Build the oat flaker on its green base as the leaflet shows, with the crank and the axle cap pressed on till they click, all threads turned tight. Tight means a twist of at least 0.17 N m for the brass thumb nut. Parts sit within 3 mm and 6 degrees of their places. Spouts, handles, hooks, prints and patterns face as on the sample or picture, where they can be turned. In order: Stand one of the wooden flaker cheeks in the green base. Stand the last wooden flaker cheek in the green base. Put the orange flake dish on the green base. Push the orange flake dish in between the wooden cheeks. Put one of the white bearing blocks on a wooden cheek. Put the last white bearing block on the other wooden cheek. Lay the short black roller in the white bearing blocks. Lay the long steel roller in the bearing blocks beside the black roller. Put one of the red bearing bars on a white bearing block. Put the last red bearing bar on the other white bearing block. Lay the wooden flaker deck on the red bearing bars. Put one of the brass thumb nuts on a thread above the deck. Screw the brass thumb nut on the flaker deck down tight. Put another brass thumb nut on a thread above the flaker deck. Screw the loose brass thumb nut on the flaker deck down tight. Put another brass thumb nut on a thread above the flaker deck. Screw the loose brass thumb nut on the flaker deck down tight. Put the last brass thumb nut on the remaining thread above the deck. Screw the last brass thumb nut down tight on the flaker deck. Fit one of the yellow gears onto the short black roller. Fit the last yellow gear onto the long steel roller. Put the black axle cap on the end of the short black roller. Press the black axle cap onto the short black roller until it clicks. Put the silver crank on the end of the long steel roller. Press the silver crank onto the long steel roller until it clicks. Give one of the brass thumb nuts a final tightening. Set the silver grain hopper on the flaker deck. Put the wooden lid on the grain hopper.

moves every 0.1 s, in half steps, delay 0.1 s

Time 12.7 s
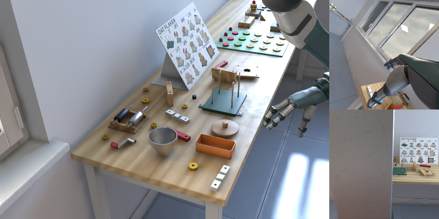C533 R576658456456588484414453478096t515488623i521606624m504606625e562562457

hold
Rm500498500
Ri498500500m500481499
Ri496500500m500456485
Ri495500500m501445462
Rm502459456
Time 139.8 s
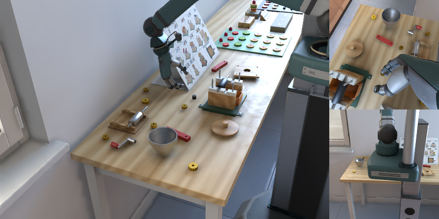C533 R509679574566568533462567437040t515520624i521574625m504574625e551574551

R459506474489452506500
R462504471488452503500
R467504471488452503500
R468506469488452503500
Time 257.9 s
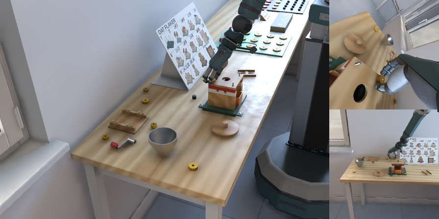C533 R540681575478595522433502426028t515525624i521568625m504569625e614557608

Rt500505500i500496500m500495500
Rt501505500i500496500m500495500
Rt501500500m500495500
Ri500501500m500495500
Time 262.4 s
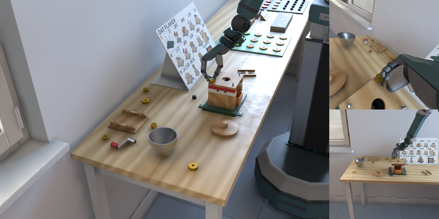C533 R540681577499594465400503509002t507540621i520562625m504551621e612557613

hold
hold
R501500498500500500500
Rt518530483
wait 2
Rt515524489i500478491m500497499
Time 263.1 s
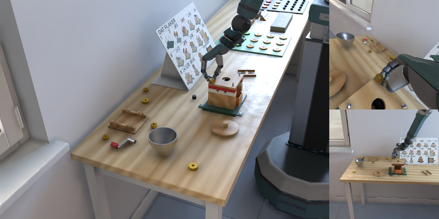C533 R540681578499593464400503510000t509541621i519561624m504551621e612557613

Rt504509497i501494498m500499499
Rt497498500i501504501m500501500
Rt497496500i501506501m500503500
Rt499495500i501507501m500505500
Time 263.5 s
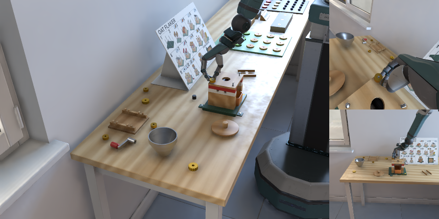C533 R540681578499593464401503510003t508539621i519563624m504552621e612557613

Rt504487502i501510500m500512502
Rt508485503i502508500m500513503
R500500500t510485503i501501500m500512503
Rt506494502i501497501
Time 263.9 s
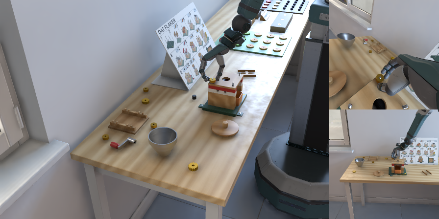C533 R540681577499593464400502509028t512526623i520573625m504564623e612557613

R499500502t501500501
Rt499503500m500501501
Rt499503500m500500501
hold
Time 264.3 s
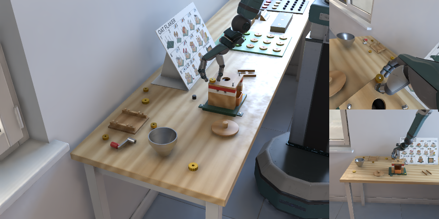C533 R540681577499593464400502509030t515524624i521569626m504569625e612557613

R501500498
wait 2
Rt500496500i500504500m500504500
Rt500495500
Rt500495500
Rt500498500
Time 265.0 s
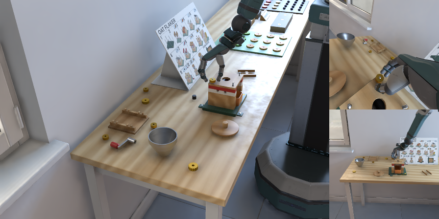C533 R540681577499593464400502509035t515522624i521572626m504572625e612557613

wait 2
R500498500t500501500
R494476500502498501500
R480454502504496502500
R450458516512492503500
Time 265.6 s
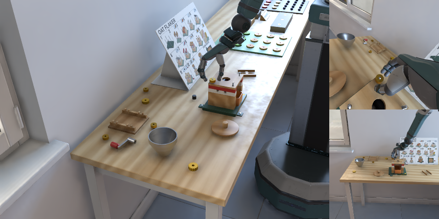C533 R539679577499594465400502509037t515521624i521573626m504573625e613556613

R421482527518486503500
R406516536523484503500
R407544539523484503500
R413560541521484502500
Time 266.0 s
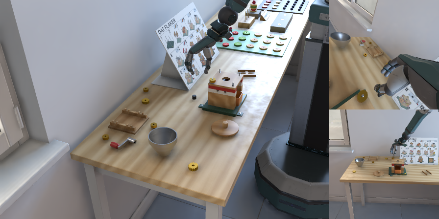C533 R525675582500597476400500500037t515521624i521573626m504573625e610559616

R417564543521484502500
R419564544520484504500
R421560543518484503500
R437548536514488502500
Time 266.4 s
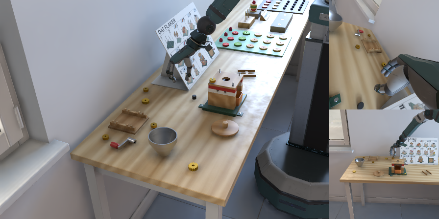C533 R506688592501600492401500487037t515521624i521573626m504573625e600579619

R458534528510492502500
R479518515506496502500
R493506506
hold
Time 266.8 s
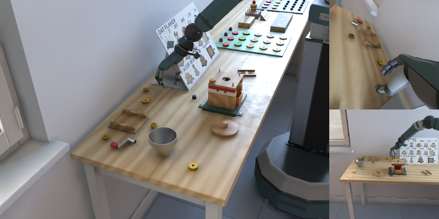C533 R497696598501600500402501481037t515521624i521573626m504573625e596594621

hold
hold
B507500502
B520500505
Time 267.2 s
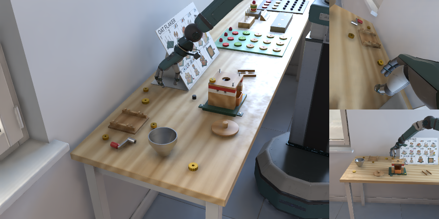C533 R496696598500600500402500481037t515521624i521573626m504573625e596594621

B535500510
B547501513
B555501516
B558501515
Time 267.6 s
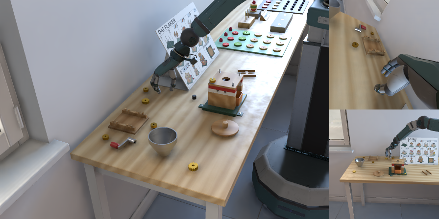C533 R491696582500600500402500478037t515521624i521573626m504573625e590594608

B556501514
B550501514
B540500511
B527500506
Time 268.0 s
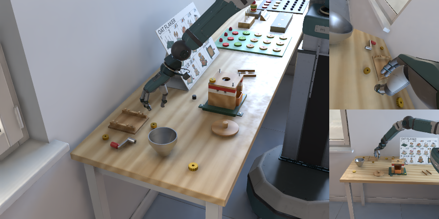C533 R482696552500600500404500474037t515521624i521573626m504573625e580594583

B512500503
hold
hold
hold
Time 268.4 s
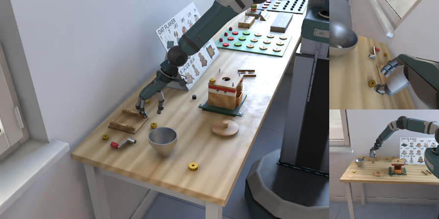C533 R480696543500600500404500473037t515521624i521573626m504573625e577594575

hold
hold
hold
R501520498
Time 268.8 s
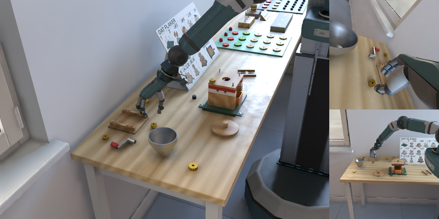C533 R480696544500600500404500473037t515521624i521573626m504573625e577594575

R500540496
R500552496
R499550497
R501540498
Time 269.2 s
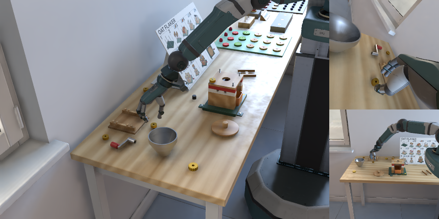C533 R480703543501600500404501472037t515521624i521573626m504573625e577601575

R501528498
hold
R502504501
hold
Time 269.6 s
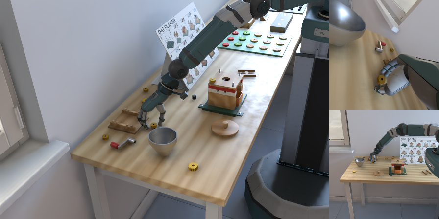C533 R480710543501600500404501472037t515521624i521573626m504573625e577608575

hold
Rt500505500i500493500m500495500
hold
Rt500505500i500493499m500495500
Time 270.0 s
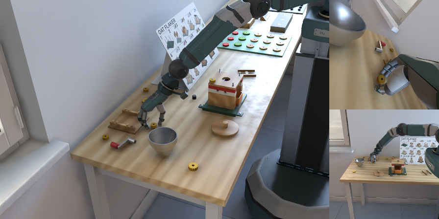C533 R480710543500600500404500472032t515523624i521570626m504570625e577607575

Rt500504500i500493499m500495500
Rt500504500i500494500m500495500
Rt500504500m500495500
Rt500499500i500501500m500495500
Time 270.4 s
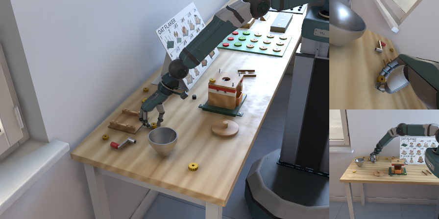C533 R480710543500600500404500472021t515527625i521563626m504564625e577607575

Rt500499500m500495500
Rm500494500
Rt500507498i500495499m500500499
Rt501513497i500491498m500500499
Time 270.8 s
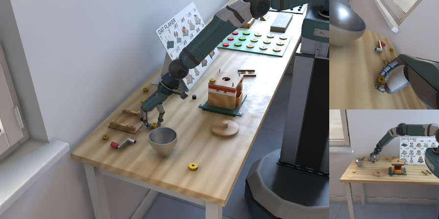C533 R480709543500600500404500472021t515526625i521564625m504559626e577607575

Rt501517496i500489497m500498498
Rt501512497i499493498
Rt501509498i499494498
hold
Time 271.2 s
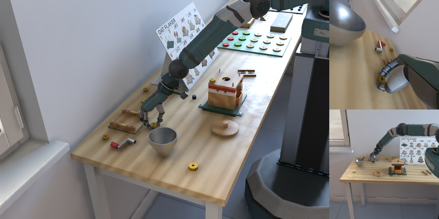C533 R480710543500600500404500472017t515529624i521561625m504561625e577607575

hold
R503474503
R510446513
R530432537500504500500
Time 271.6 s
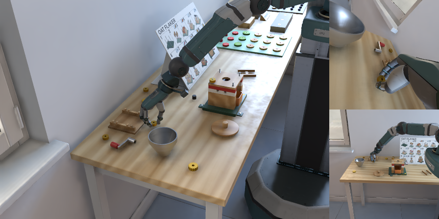C533 R480706543500600500404500472017t515529624i521561625m504561625e577605575

R553434559500506500500
R570440571500508500500
R581448571501508498500t501511497i500492498
R585454571501508498500t501513496m501496498
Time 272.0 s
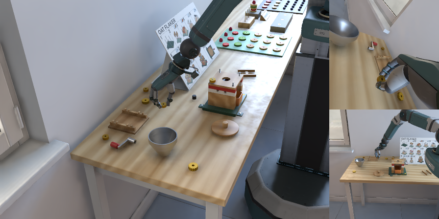C533 R493693556499600500403499477017t515529624i521561625m504561625e579580579

R588460570501510498500i499491497
R590464569501510498500
R592468569501510498500m500495498
R592468569501510498500t501513497
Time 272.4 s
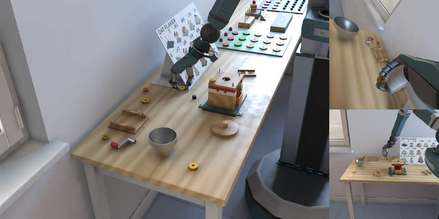C533 R512684570499600500401499484017t515529624i521561625m504561625e587560586

R593468568501510498500
R593468568501512498500
R593470568501514498500
R591470567501514498500
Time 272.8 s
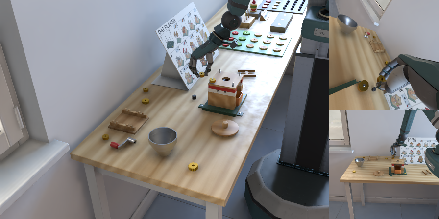C533 R532677584499600499400499492017t515529624i521561625m504561625e596546593

R586474564501514498500
R562492548501510498500
R538508529501506498500
R515512515t501511497i500493498m500497499
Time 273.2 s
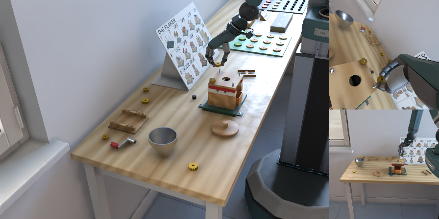C533 R548673595499600500400499500017t515529624i521561625m504561625e605537598

Rt501509498i500494498
hold
hold
R503510499496504498500
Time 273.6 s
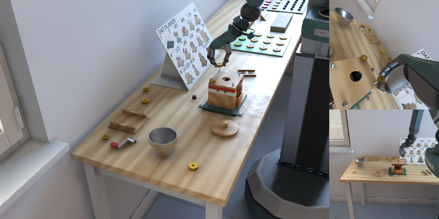C533 R549674596500600500400500501017t515529624i521561625m504561625e605538599

R504518495494508500500
R502520496495506502500
R501516498
R500514500
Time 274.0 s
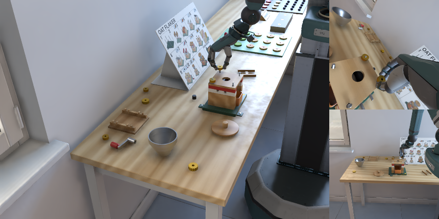C533 R549678595500600497400500505017t515529625i521561625m504561625e602540599

R500512500
R500508500
hold
hold
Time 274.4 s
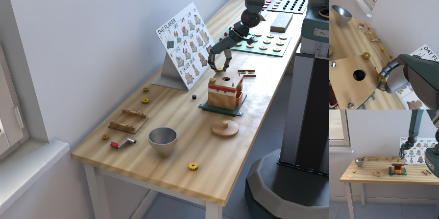C533 R549680595499600497400499505017t515529625i521561625m504561625e600542599

Rt501505499i500497499m500499500
Rt499500500i500499500m500499500
Rt500498500i500502500m500502500
Rt500496500i500504500m500504500
Rt500495500i500507500m500508500
Rt500497500i500506500
R500500500t501500500m500504500
hold
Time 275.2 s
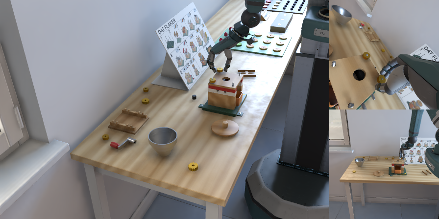C533 R549680595499600497400500505029t515524625i521568625m504568625e600542599

Rt500501500
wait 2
R501502481504490500500
R505504463507482499500
R518502462504482500500
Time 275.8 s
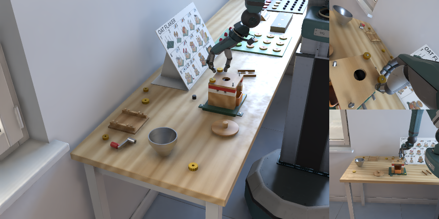C533 R550680593500600499400500500030t515524625i521569625m504569625e600542597

R528500475
R517500511500502500500
R498500545500512500500
R501502564501518498500m500497499
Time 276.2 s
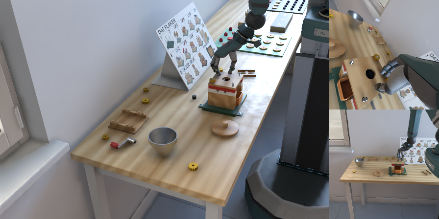C533 R553680590499600500400499495031t515524625i521569625m504571626e600542596

R509502567499518497500
R483500545m500495499
R452500517i499493499m500499500
R459500483500494500500
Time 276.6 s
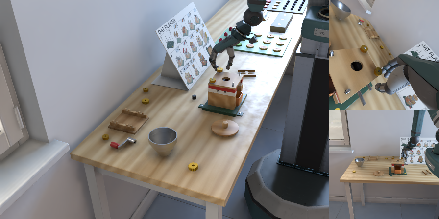C533 R552681601500600500400500506030t515524625i522571626m504568625e600542602

R487500458500488500500i500499500
R497500446499486502500m500501500
R493500445499486502500t506503500
R519500456499490502500t508507499
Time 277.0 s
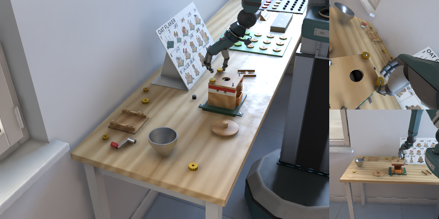C533 R547681594501600500400501499035t509519625i521568625m504568625e599543598

R553500477500494500500t505508499
R544498514500504500500t501502499
R511498546500514500500t499500500
R501502564500518500500
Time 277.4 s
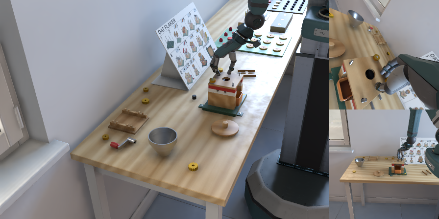C533 R553680590500600500400500495029t517526624i521568625m504571626e600542596

R509502567501518498500m499493499
R483500545
R453500515i499493499m500499500
R458502482500494500500i499498500
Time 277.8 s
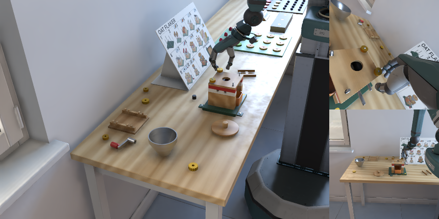C533 R552680601500600500400500506029t516525624i522570626m504568625e600542602

R487500458500488500500
R497498446499486502500i500501500
R493498445499488502500
R519500456500490500500t508507500
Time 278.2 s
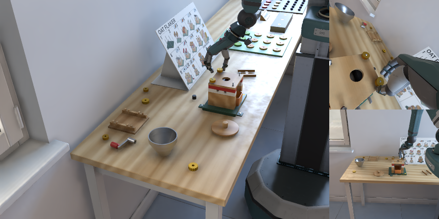C533 R547681594500600500400500499035t509519625i521568626m504568625e599543598

R553502477500494500500t505508499
R544500514499504502500t501502500
R513498547500514500500t499500500
R503502564501518498500t498499500
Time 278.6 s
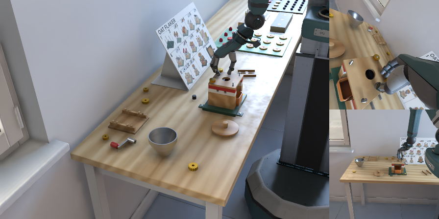C533 R553680590499600500400499495029t517526624i521569625m504571626e600542596

R507502566501516498500m499493498
R483500545501510498500i499495499
R452500517i499493499m500499500
R458500482500496500500
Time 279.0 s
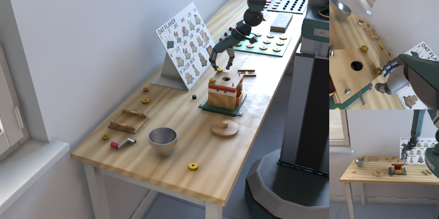C533 R552681601500600500400500505029t515525624i521570626m504568625e600542602

R486500457500488500500i500500501m500501500
R497498446500486500500i500501500
R495498446499486502500t506503500
R521500457499490502500t508507500
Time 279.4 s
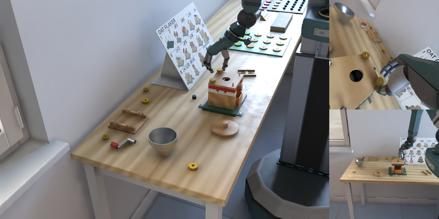C533 R547681595501600500400501499035t509519624i521569626m504569625e599543598

R553502477500494500500t505508499
R542500513500504500500t501502500
R511498546500512500500t499500500
R501502564500518500500
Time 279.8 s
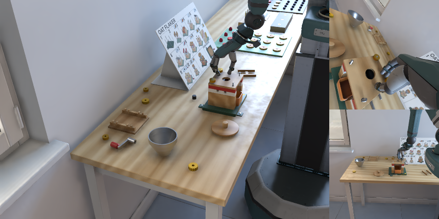C533 R553680590500600500400500495029t517526624i521569625m504571626e600542596

R507502566500518500500m500493499
R483500545
R452500517i499493499m500499500
R459502483501496498500i500498500
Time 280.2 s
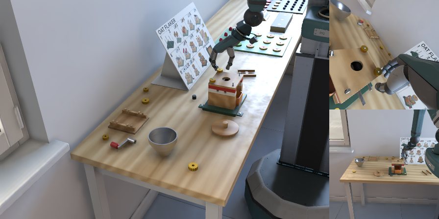C533 R552680601499600500400499505029t516525624i521570625m504569625e600542602

R489500460500490500500
R504498469500492500500
hold
R497500497t506504500
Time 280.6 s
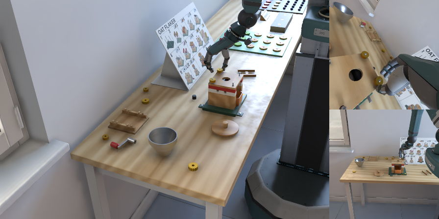C533 R547681596500600500400500501032t511522624i521568625m504569625e599543599

Rt506505500
Rt507506499
R496500494t507507499
R489500476499494502500t506508499
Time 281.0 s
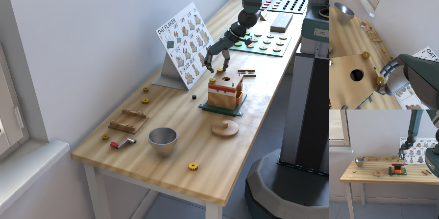C533 R547681596501600500400501500033t513521625i521569625m504569625e599543599

R487498460499490502500t505509499
R521498461500490500500t503510499
R557500478500494500500t499505499
R542500513500504500500t497498500
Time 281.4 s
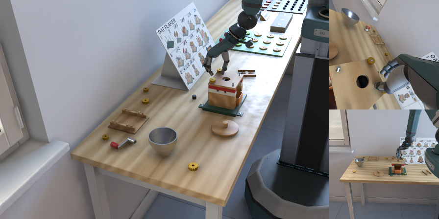C533 R548681589500600500400500495026t519528624i521569625m504569625e599543596

R508500547500512500500t496496500
R501502564500516500500
R509502567500518500500m499494498
R483500545m500496499
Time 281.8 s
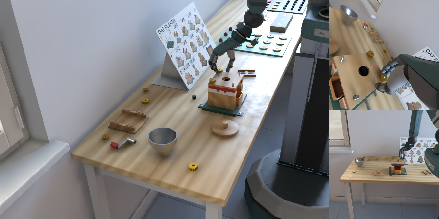C533 R552681596499600500400499501031t516526624i522573626m504572626e600542599

R452500517i499493499m500499500
R459502483501494498500i500498499
R487500458501488498500m500501500
R497498446500486500500i500501500
